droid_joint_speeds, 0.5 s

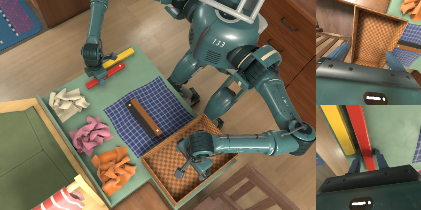R joints 94 45 -103 93 -87 80 -132, 495 -229 16, 0 0 -100, 0 100 0, 41. L joints 128 56 -114 93 111 -97 34, 460 328 205, 0 0 -100, 0 -100 0, 110. Torso joints 245. Base. Camera 734 437 1212, -28 -31 -91, -79 61 4

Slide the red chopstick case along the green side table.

[0.00, 0.00, 0.00, 0.00, 0.00, 0.00, 0.00, 0.65, 0.00, 0.00, 0.00, 0.00, 0.00, 0.00, 0.00, 0.00, 0.000, 0.000, 0.000, 0.000]
